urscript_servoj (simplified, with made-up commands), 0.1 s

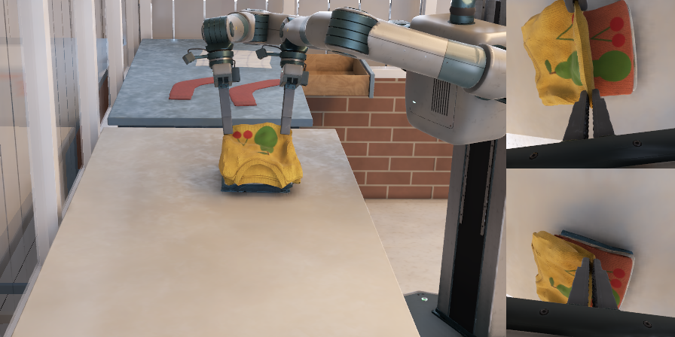R joints 91 49 -83 102 -77 80 -104, 617 -210 122, 5 36 -93, -39 -85 -34, 6. L joints 108 -13 -98 94 97 -97 79, 482 -147 122, 24 27 -93, -39 -85 -35, 7. Torso joints 590. Base. Camera 1507 1687 792, -43 -84 -35, -89 45 2
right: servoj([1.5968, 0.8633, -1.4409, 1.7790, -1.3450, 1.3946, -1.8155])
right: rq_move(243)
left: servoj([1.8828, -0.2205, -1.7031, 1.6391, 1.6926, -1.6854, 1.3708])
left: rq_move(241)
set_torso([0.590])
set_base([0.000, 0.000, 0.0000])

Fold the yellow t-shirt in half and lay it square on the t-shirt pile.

right: servoj([1.5557, 0.9261, -1.4267, 1.8156, -1.3470, 1.3403, -1.8555])
right: rq_move(255)
left: servoj([1.8724, -0.2839, -1.7292, 1.5944, 1.6856, -1.7022, 1.3813])
left: rq_move(255)
